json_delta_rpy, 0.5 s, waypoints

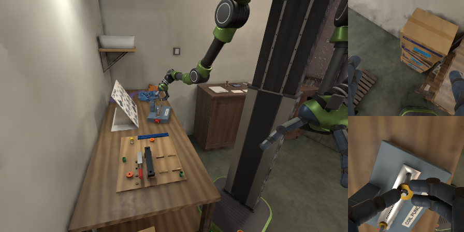R 69 -773 108, 12 -5 -99, -94 31 -13, 11, tips 0 -15 129, 12 12 131, -12 14 131. L 501 239 382, 64 0 -77, 0 -100 0, 126, tips 0 75 145, 12 -74 147, -12 -74 147. Base. Camera 889 239 618, -62 -64 -45, -73 69 2

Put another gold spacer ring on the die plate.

{"right": {"position": {"x": 0.4, "y": -0.7, "z": -50.8}, "rotation": {"roll": -0.1, "pitch": 0.0, "yaw": 0.0}, "grip": 0.00, "thumb": {"thumb_x": 0.0, "thumb_y": 4.9, "thumb_z": -2.4}, "index": {"index_x": 0.0, "index_y": -3.0, "index_z": -1.3}, "middle": {"middle_x": 0.0, "middle_y": -4.0, "middle_z": -2.0}}, "left": {"position": {"x": 0.4, "y": 0.0, "z": -0.2}}, "base": {"forward": 0.1, "left": 0.1, "turn_left": 0.0}}
